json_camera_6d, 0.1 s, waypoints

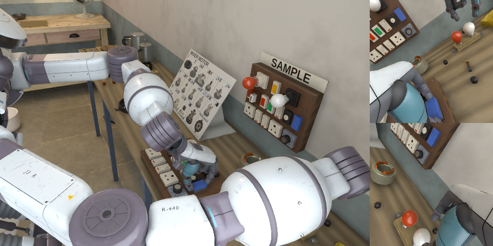R 351 224 733, -4 84 55, 56 -44 70, 32, tips 21 21 153, 21 94 155, 9 54 93. L 46 189 853, -2 83 56, -89 24 -39, 26, tips 22 -26 153, 23 -88 155, 9 -56 79. Camera 686, 4 -84 -54
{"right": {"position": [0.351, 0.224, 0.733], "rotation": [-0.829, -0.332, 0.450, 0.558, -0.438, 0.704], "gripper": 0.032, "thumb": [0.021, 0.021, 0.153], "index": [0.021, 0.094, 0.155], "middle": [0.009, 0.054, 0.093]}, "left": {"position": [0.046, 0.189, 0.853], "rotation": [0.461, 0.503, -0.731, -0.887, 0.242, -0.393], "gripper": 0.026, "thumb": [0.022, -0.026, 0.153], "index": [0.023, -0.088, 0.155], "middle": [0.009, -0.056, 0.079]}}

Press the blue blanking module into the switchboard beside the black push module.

{"right": {"position": [0.352, 0.224, 0.733], "rotation": [-0.829, -0.333, 0.450, 0.558, -0.438, 0.705], "gripper": 0.032, "thumb": [0.021, 0.021, 0.153], "index": [0.021, 0.095, 0.155], "middle": [0.008, 0.054, 0.091]}, "left": {"position": [0.046, 0.196, 0.858], "rotation": [0.461, 0.503, -0.731, -0.887, 0.242, -0.393], "gripper": 0.012, "thumb": [0.022, -0.028, 0.153], "index": [0.023, -0.086, 0.155], "middle": [0.009, -0.056, 0.079]}}
